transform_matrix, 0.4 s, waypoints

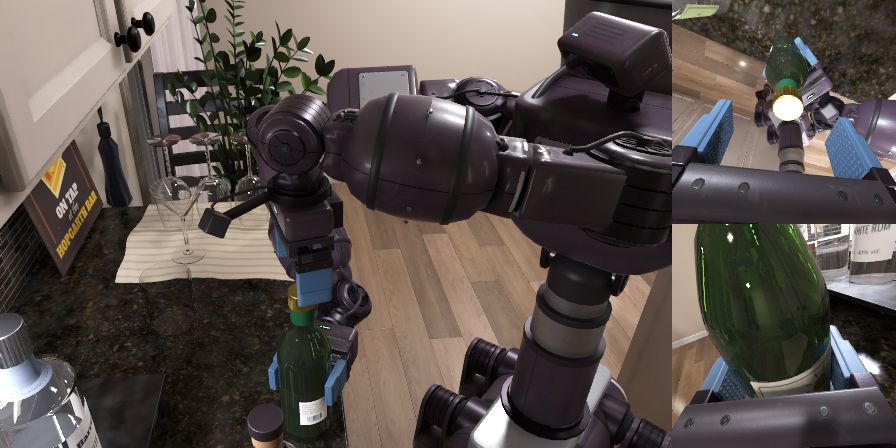R 629 -187 120, 94 34 0, 34 -94 -2, 73. L 623 -187 312, -1 1 -100, -53 -85 -1, 94. Camera 1017 197 710, -65 -55 -52, -65 76 0
right matrix: 0.004 0.342 0.940 0.629 -0.017 -0.940 0.342 -0.187 1.000 -0.018 0.002 0.120; gripper: 0.073
left matrix: 0.850 -0.527 -0.007 0.623 -0.527 -0.850 0.010 -0.187 -0.011 -0.005 -1.000 0.312; gripper: 0.094

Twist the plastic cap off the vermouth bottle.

right matrix: 0.003 0.342 0.940 0.628 -0.017 -0.939 0.342 -0.186 1.000 -0.017 0.003 0.122; gripper: 0.063
left matrix: 0.847 -0.531 0.001 0.625 -0.531 -0.847 0.007 -0.189 -0.003 -0.007 -1.000 0.311
